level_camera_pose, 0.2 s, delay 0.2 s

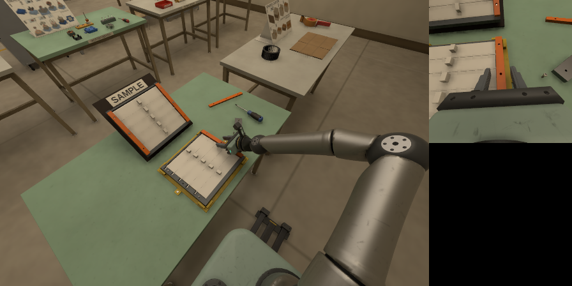R 36 664 493, -63 59 51, 62 -1 78, 44. Base. Camera 712, 0 81 59, 100 0 0
R509666373437559551562499578044 B500500500

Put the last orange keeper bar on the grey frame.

R509656373437559551562499578044
